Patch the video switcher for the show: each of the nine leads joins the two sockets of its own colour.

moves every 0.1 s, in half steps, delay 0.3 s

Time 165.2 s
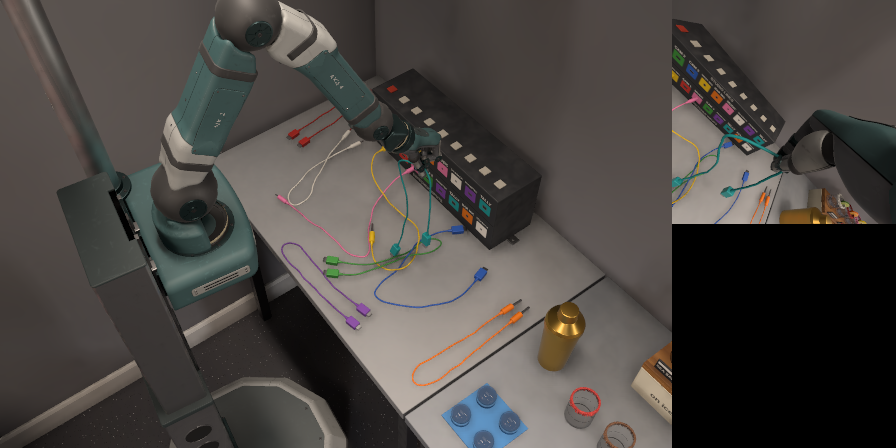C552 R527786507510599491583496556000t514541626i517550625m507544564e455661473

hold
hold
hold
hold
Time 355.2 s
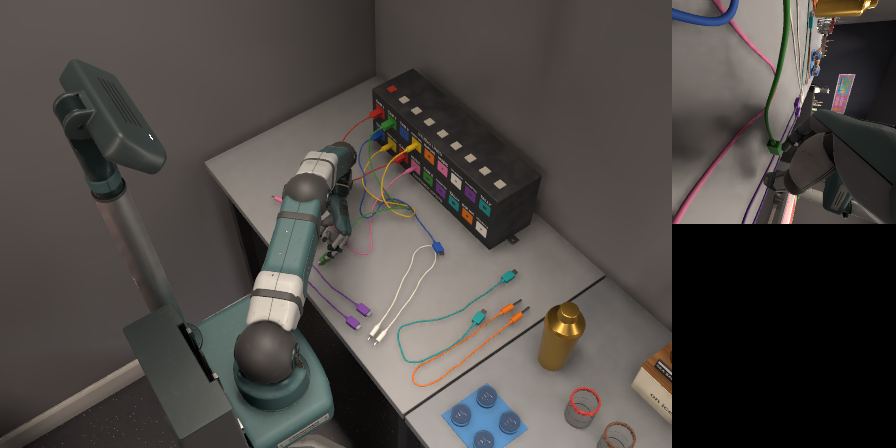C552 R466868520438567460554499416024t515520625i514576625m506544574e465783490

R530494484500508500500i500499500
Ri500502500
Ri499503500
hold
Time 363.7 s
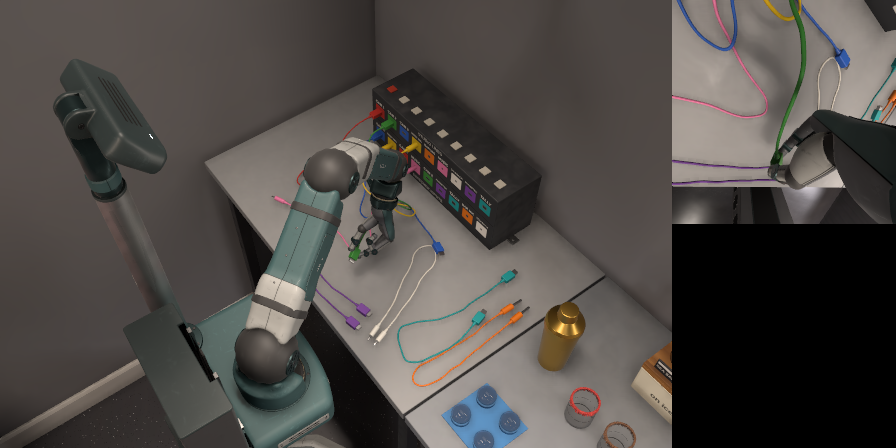C552 R492855508430557457563578502006t515531624i515561625m507545563e480742468

R533472522554420475500
R531472522551420466500
R531474522546420458500
R531476522543422451500
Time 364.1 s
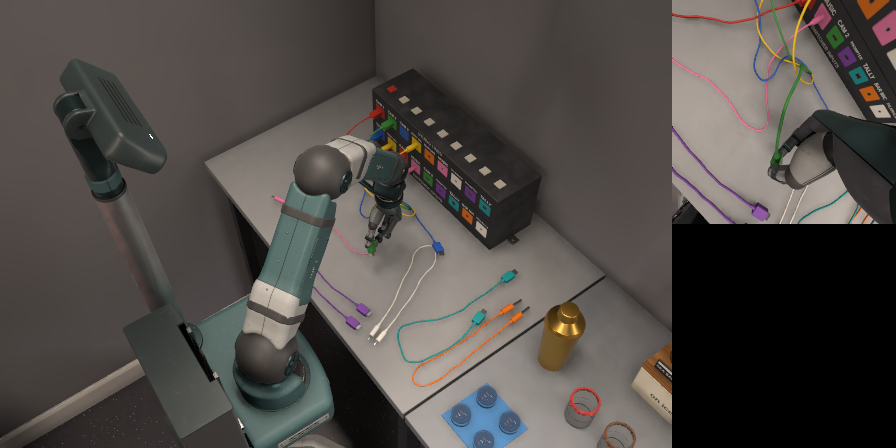C552 R501850511465582454549557566006t515531624i515561625m507545563e476730457

R533478524537428444500
R535488541532436442500
R538500561528444443500
R543512586523452445500
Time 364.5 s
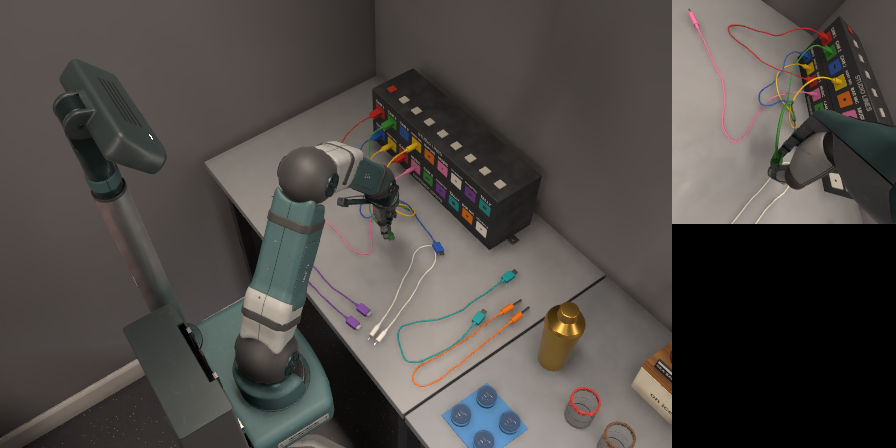C552 R510845517519596478514519597006t515531624i515561625m507545563e471722449

R545520601521460448500
R537534606520466454500
R523548606517472460500
R509562604514478470500
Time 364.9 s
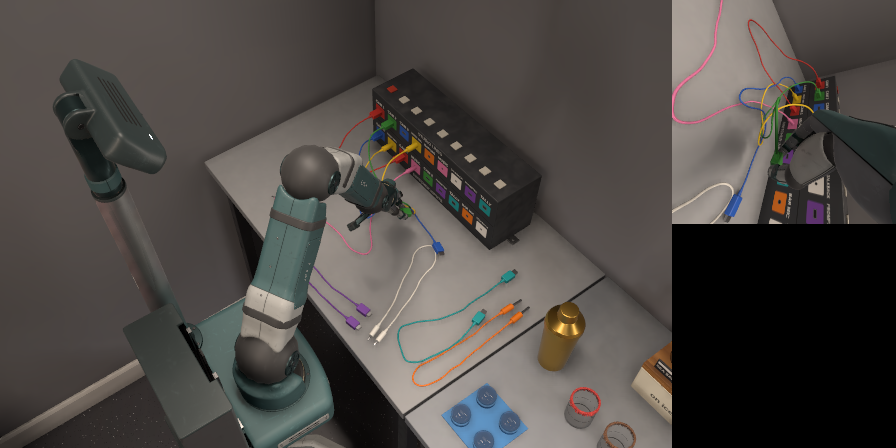C552 R520846535558581509481503598006t515531624i515561625m507545563e474729457

R501570599511482479500
R504558575507490489500
R512536548
R509516523
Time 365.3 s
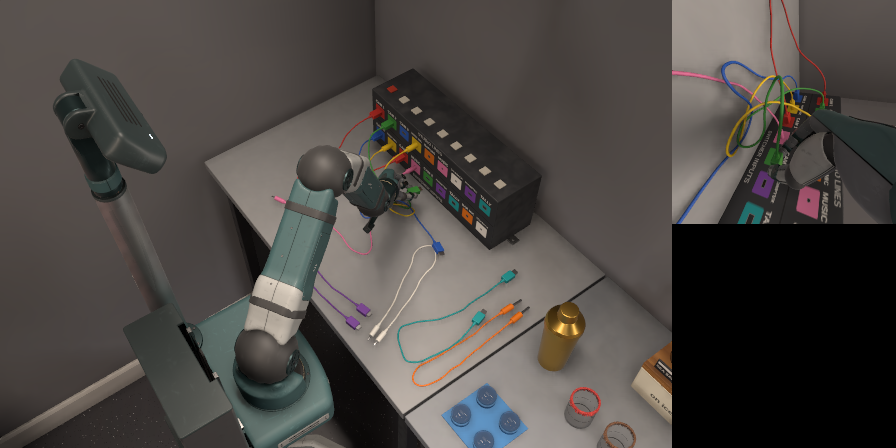C552 R524857557572564527465500594006t515531624i515561625m507545563e478747472

R503506508
hold
R498502500500500500500
hold
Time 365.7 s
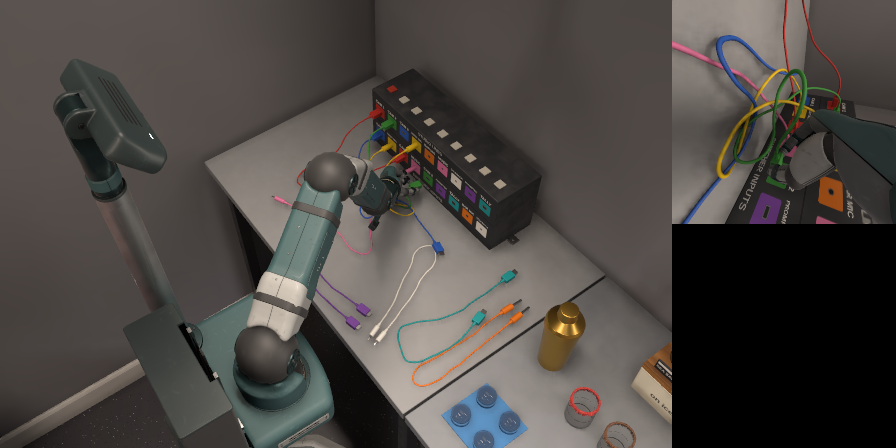C552 R526862564573562529464499593006t515531624i515561625m507545563e480754476

hold
R508500503506496489500
R515502508509494481500
R517502510506496483500
R515502508506498489500
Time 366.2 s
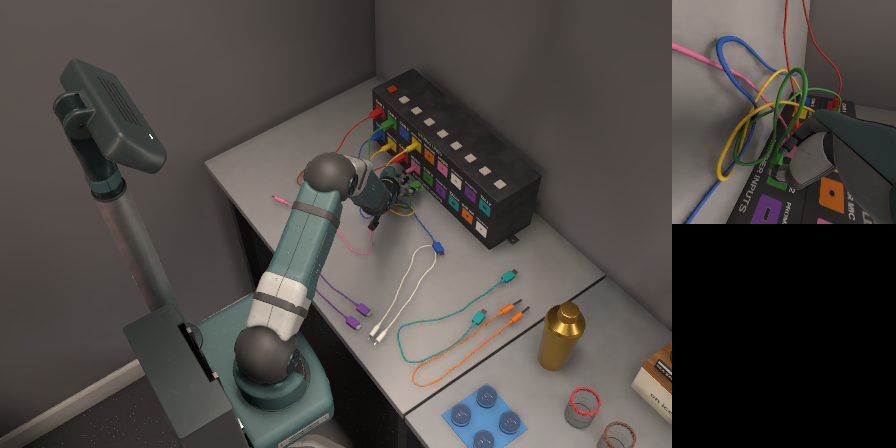C552 R527862564574559531462499593006t515531624i515561625m507545563e480755477

R511500506
R507500505
R503500506
hold
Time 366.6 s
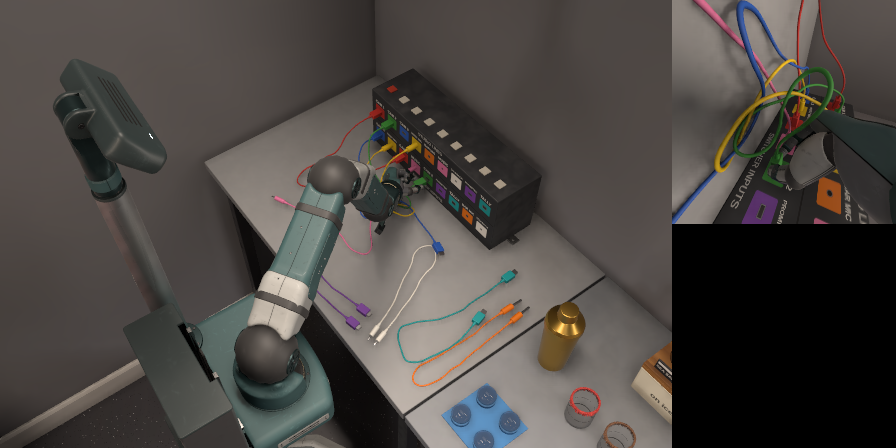C552 R530862566579551535460499592006t515531624i515561625m507545563e481759478

R503498504
R504498502
R506498501
R508498499
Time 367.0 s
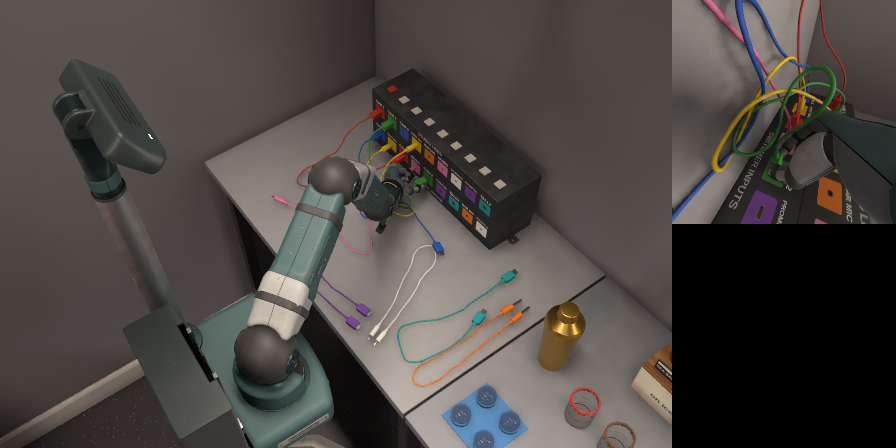C552 R530862567579551535460499592006t516531624i515560625m507545563e481759478

hold
R506500501500500500500
R506500501
hold
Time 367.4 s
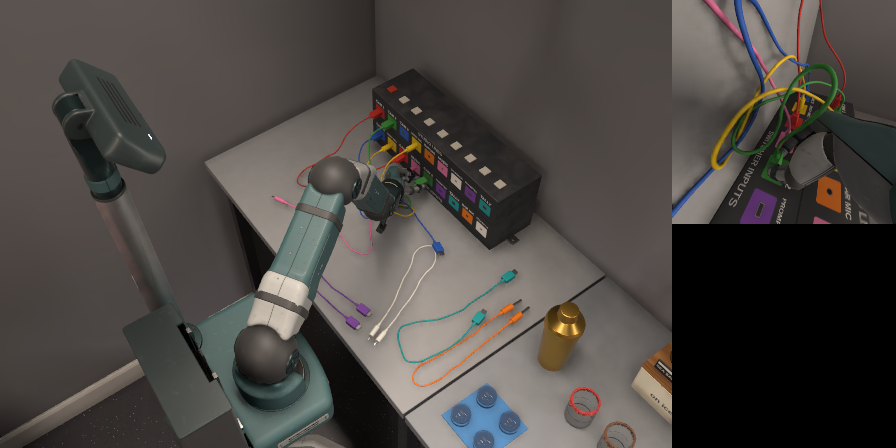C552 R530862566579551534460499592006t516531624i515561625m507545563e481759478

hold
R500500498
R493500493
R485500490500498500500
R479498487
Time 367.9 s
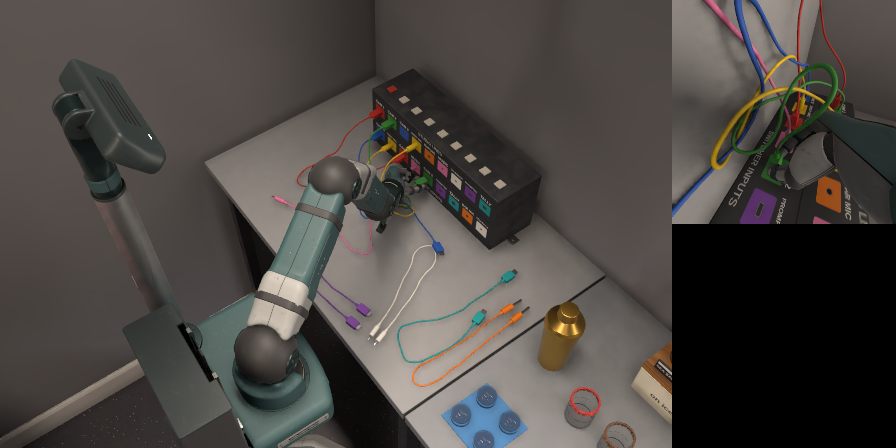C552 R530862566579551535460499592006t516531624i515561625m507545563e481759478

R481498489500498500500
R487500492
hold
hold
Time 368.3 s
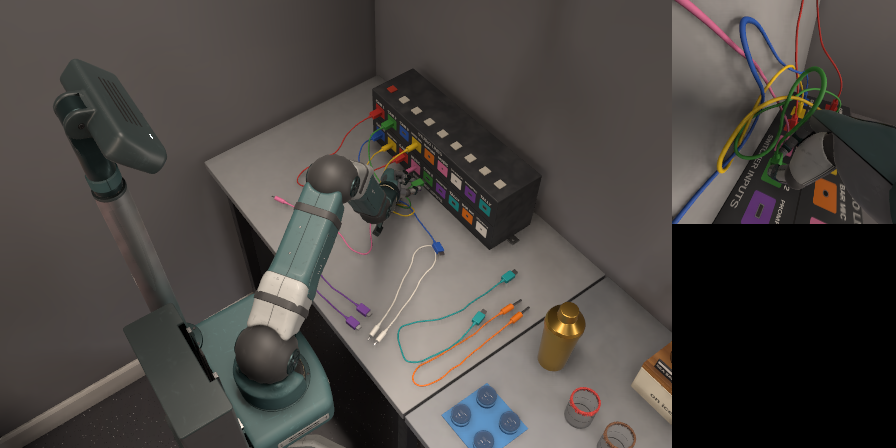C552 R527862564578551536459499591006t515531624i515561625m507545563e480757477

R500500500
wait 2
R505502505
R511502511
R513502512
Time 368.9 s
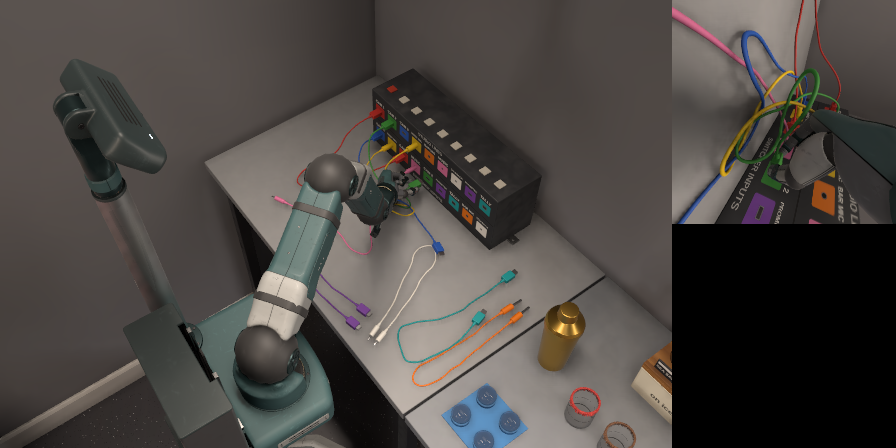C552 R526862564578551536459499591006t515531624i515561625m507545563e480756477

R511500507
R508498503
R506498503500500500500
R505500505
